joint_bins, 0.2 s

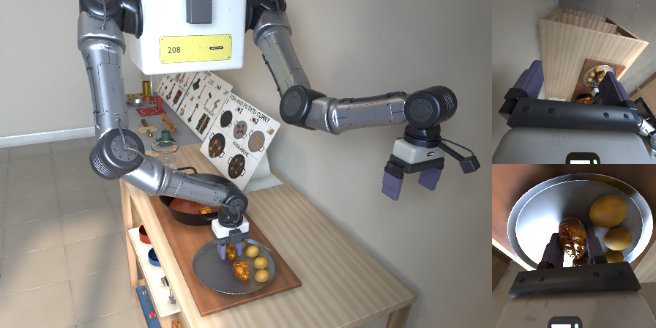R joints 43 10 -107 79 44 -63 -90, 321 12 39, 0 0 -100, 4 100 0, 38. L joints 54 -8 20 62 -23 -112 -15, 665 258 387, 0 1 -100, 0 -100 -1, 94. Torso joints 760. Base. Camera 1157 -384 786, -79 41 -45, 44 90 5

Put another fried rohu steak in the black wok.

132 132 129 141 129 120 132 95 128 128 128 128 128 128 128 255 128 128 128 128
